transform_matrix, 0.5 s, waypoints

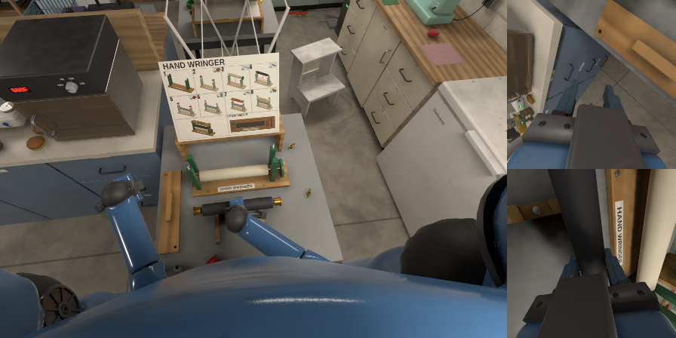R 405 19 43, 50 0 -86, 86 1 50, 48. L 489 384 153, 51 21 -83, -78 -29 -55, 49. Base. Head -7 62. Camera 94 -8 930, 47 -6 -88, -12 -99 0
right matrix: -0.010 0.864 0.503 0.405 1.000 0.009 0.004 0.019 -0.001 0.503 -0.865 0.043; gripper: 0.048
left matrix: 0.362 -0.781 0.509 0.489 -0.932 -0.294 0.212 0.384 -0.016 -0.551 -0.834 0.153; gripper: 0.049
base: 0.000 0.000 0.000
head: -0.120 1.077

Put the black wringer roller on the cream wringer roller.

right matrix: -0.009 0.863 0.505 0.408 1.000 0.007 0.005 0.020 0.000 0.505 -0.863 0.083; gripper: 0.038
left matrix: 0.362 -0.781 0.509 0.489 -0.932 -0.294 0.212 0.384 -0.016 -0.551 -0.835 0.153
